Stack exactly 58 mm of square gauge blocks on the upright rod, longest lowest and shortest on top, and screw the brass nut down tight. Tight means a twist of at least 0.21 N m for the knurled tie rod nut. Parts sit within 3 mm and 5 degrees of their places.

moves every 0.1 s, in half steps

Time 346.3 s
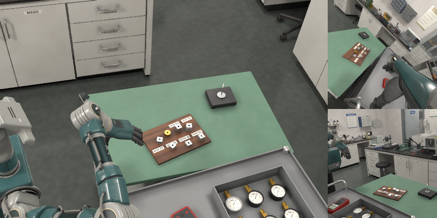C549 R479796467500600500592500539096t515488623i521606624m504606625r487607622l472604602e482763381

R497500501
B500501499
B498504497
B496507494
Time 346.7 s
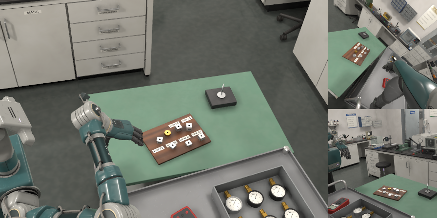C549 R479796467500600500592500539096t515488623i521606624m504606625r487607622l472604602e482763381

R493498503 B494511490
B493515487
B491519484
B490522481
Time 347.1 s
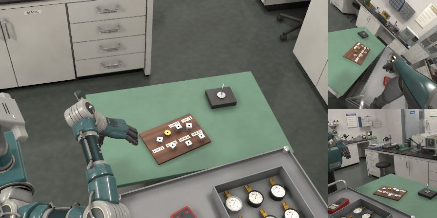C549 R474796468500600500594500535096t515488623i521606624m504606625r487607622l472604602e474763382

B488526478
B486529475
B485533472
B484536469
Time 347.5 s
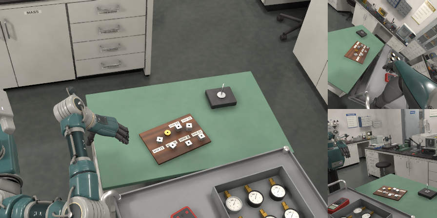C549 R466795470500600500596500528096t515488623i521606624m504606625r487607622l472604602e461763384

B482539466
B481542464
B480545461
B479548459
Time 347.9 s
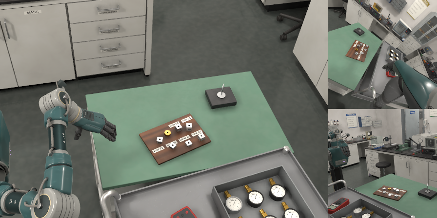C549 R455796475500600500599500517096t515488623i521606624m504606625r487607622l472604602e441763389

B477551456
B476554454
B475556452
B474558451
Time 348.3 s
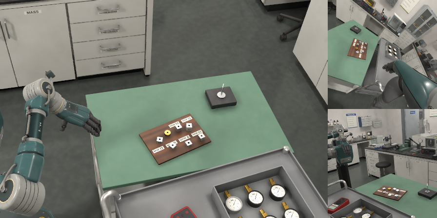C549 R442795482500600500600500503096t515488623i521606624m504606625r487607622l472604602e417763399

B474560449
B473562447
B472564445
B471566444
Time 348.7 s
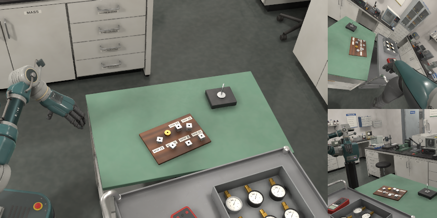C549 R428796492500600500599500487096t515488623i521606624m504606625r487607622l472604602e391763413

B471568442
B471569441
B471569441
B470570441
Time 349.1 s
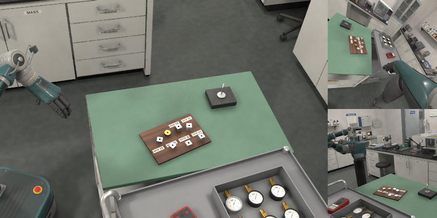C549 R415796505500600500596500470096t515488623i521606624m504606625r487607622l472604602e365763434

B470571440
B470572439
B470572439
B469571439
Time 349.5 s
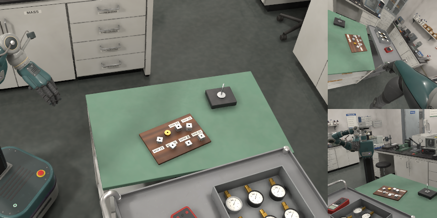C549 R406796519500600500590500456096t515488623i521606624m504606625r487607622l472604602e343763461

B469571439
B470571440
B470570440
B470569441
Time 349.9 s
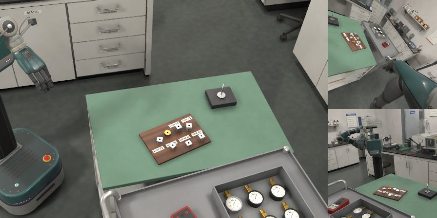C549 R397796539500600500579500439096t515488623i521606624m504606625r487607622l472604602e325763490

B470568442
B471568443
B472566444
B473564445
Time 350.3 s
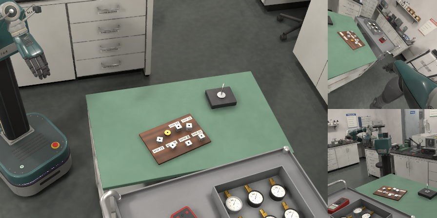C549 R393795557500600500568500426096t515488623i521606624m504606625r487607622l472604602e313763521

B473562447
B473561448
B474558450
B476556452
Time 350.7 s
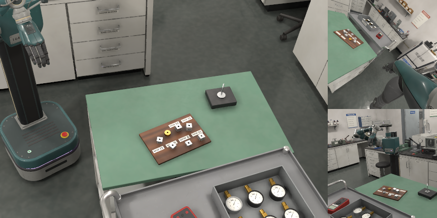C549 R392795573500600500555500417096t515488623i521606624m504606625r487607622l472604602e308764550

B477553454
B477551456
B478548459
B479546461
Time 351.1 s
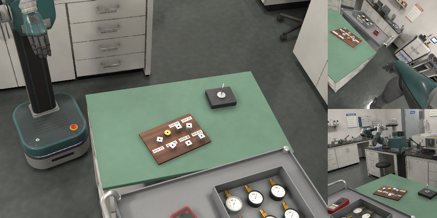C549 R393796587500600500544500410096t515488623i521606624m504606625r487607622l472604602e306764576

B481542464
B482539466
B484536469
B485533472
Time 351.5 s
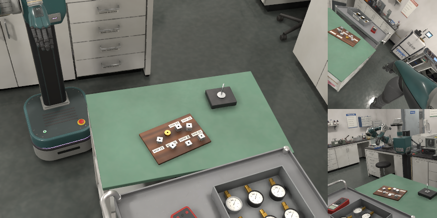C549 R395796597500600500535500406096t515488623i521606624m504606625r487607622l472604602e308764595

B486529475
B488525478
B490522481
B491519484
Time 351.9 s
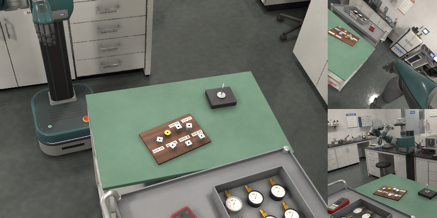C549 R397796603500600500529500404096t515488623i521606624m504606625r487607622l472604602e310764608

B492515487
B494511490
B497507493
B499504496
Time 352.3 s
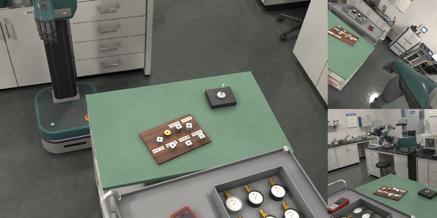C549 R397795606500600500527500404096t515488623i521606624m504606625r487607622l472604602e311764614

hold
hold
hold
hold
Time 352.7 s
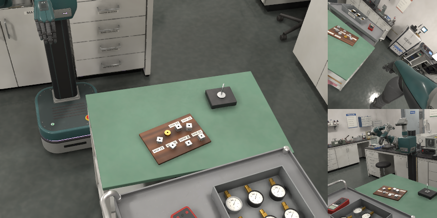C549 R397796606500600500527500404096t515488623i521606624m504606625r487607622l472604602e311763614

B500502500
B501507500
B501515499
R505500502 B502523499
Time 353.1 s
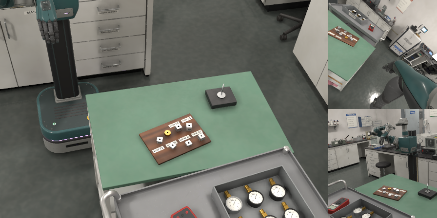C549 R399796606500600500527500404096t515488623i521606624m504606625r487607622l472604602e314763615

B503530499
B504536500
B504542499
B505548499
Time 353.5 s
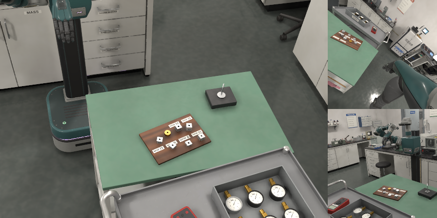C549 R417796609500600500526500404096t515488623i521606624m504606625r487607622l472604602e329763617

B505554498
B506559498
B506563498
B507566499
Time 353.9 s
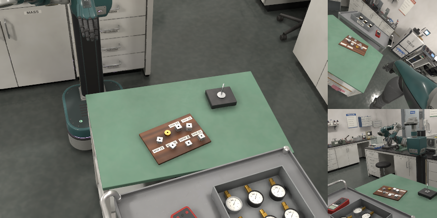C549 R442796614500600500526500403096t515488623i521606624m504606625r487607622l472604602e352763622

B507569499
B507571498
B507572498
B507573498
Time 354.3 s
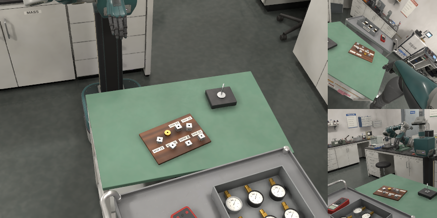C549 R471796619500600500525500403096t515488623i521606624m504606625r487607622l472604602e381763628

B507573498
B507572498
B507570498
B507567498
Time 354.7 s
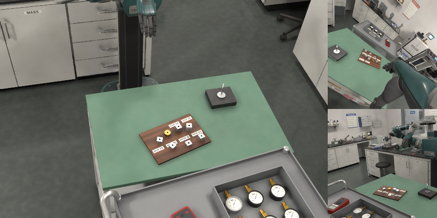C549 R501796624500600500525500403096t515488623i521606624m504606625r487607622l472604602e411763633

B507564498
B506560499
B506556499
B505551499
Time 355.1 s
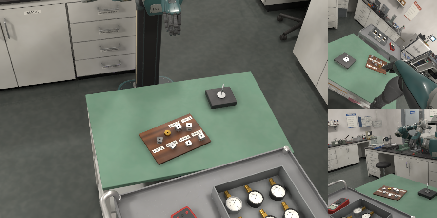C549 R525796628500600500524500403096t515488623i521606624m504606625r487607622l472604602e436764638

B504546499
B504539499
B503533499
B503526499
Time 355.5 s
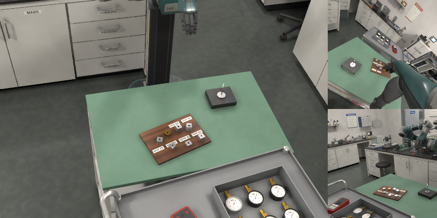C549 R541796630500600500524500403096t515488623i521606624m504606625r487607622l472604602e453764641

B502519499
B501511500
B501505500
B507508500
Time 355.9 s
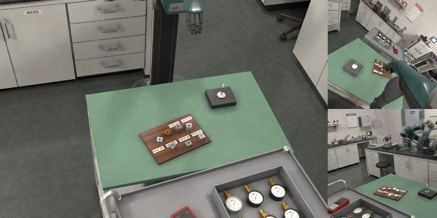C549 R545796631500600500524500403096t515488623i521606624m504606625r487607622l472604602e459764642

B516518500
B526530500
B534539500
B537543500
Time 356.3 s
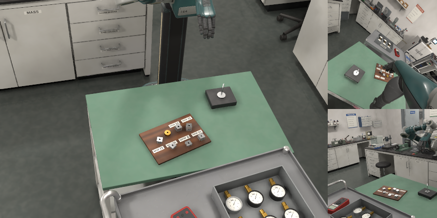C549 R561796623500600500524500403096t515488623i521606624m504606625r487607622l472604602e473763635

B535541500
B529533500
B520523500
B509511500
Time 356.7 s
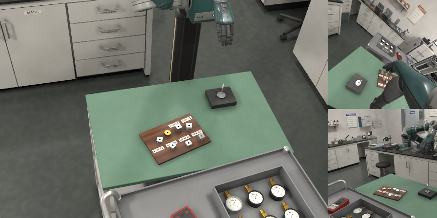C549 R577796615500600500524500403096t515488623i521606624m504606625r487607622l472604602e489763626

hold
hold
hold
hold
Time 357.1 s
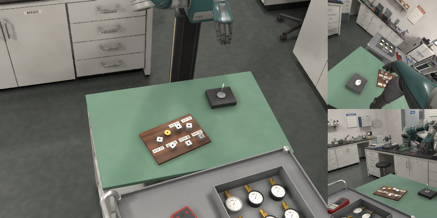C549 R575795616501600500524500403096t515488623i521606624m504606625r487607622l472604602e490763626

hold
hold
hold
hold
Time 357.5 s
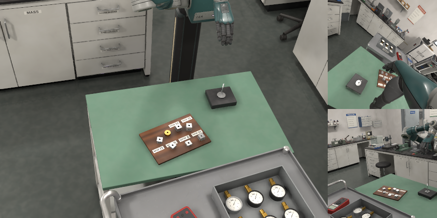C549 R576796615500600500524500403096t515488623i521606624m504606625r487607622l472604602e490763626

hold
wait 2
Ri501500500r500495501
Rm501500500r500472499l501485506
Ri502500500m502500500r501440477l505454502
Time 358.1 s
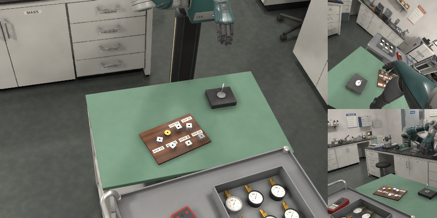C549 R576796615500600500524500403096t515488623i522605624m504606625r487589622l472596606e490763626

Rr502440452l507436478
Rr504464447l506451454
Rl504479458
Rr500500487l501499476
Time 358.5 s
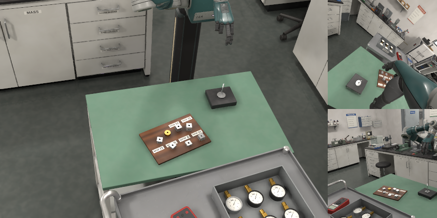C549 R576796615500600500524500403096t515488623i523606624m506606625r490540568l478538565e490763626

hold
R499504497t500504501i501493501m500496500r500500499l501501497
R494516487t500510501i501487501m500490500
R487530473500502500500t500511501i500486501m500488500
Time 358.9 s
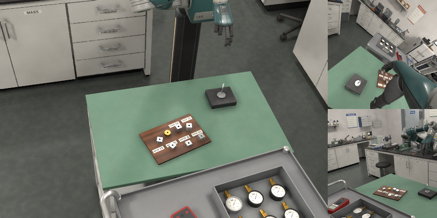C549 R576797614500600500524500403094t515492624i524598625m506602625r490540566l479539560e489765626

R478546459t500512500i500488500m500488500l500500499
R472558448500504500500t500512500i500488500m500488500
R467568437t500513500i500489500m500488500
R465572432t500514500i500489500m501488500
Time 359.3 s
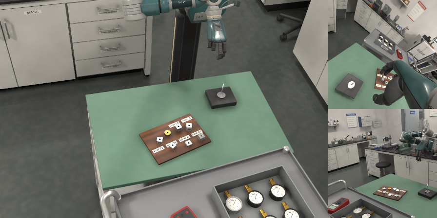C549 R569811601500600500522500402059t515509624i524581626m506585625r490540566l479539560e483774624

R464574429498502499500t500511500i500495500m501489500e458552502
R463574431498504499500t500503500i500495500m500495500
R465574432498504499500t500502500i500498500m500496500
R466576430500504500500t500501500i500498500
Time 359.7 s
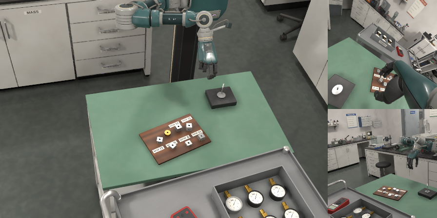C549 R561827585500600500520500402046t515516624i524576626m506577625r490540566l479539560e475785624

R464574429t500512499i499494499m500494499r500500498l500500498
R464574429498502499500t500502500i500499500m500499500r500501500l501500500
R464574429498504499500i500501500r500501500e486538503
R465576432r500500501l500500501e490528503
